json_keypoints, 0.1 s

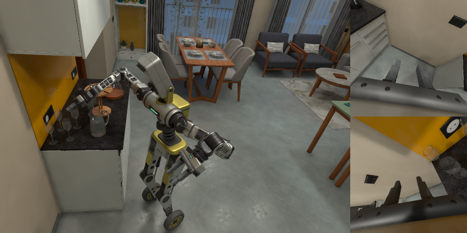R 512 -428 321, 87 -6 -48, -41 -61 -67, 42. L 396 551 527, 74 -20 -64, -25 -97 0, 42. Base. Camera 794 985 1211, -54 -62 -57, -79 61 9
{"right": {"points": [406.9, -420.3, 378.4, 524.7, -409.1, 341.5, 499.0, -446.8, 299.9]}, "left": {"points": [306.5, 574.9, 603.7, 387.6, 521.0, 526.9, 403.5, 581.4, 526.7]}, "base": [0.0, 0.0, 0.000]}

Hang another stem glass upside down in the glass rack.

{"right": {"points": [408.1, -391.0, 337.9, 526.0, -388.0, 299.9, 499.7, -431.7, 265.0]}, "left": {"points": [306.8, 575.1, 603.4, 387.8, 521.2, 526.6, 403.8, 581.6, 526.4]}}
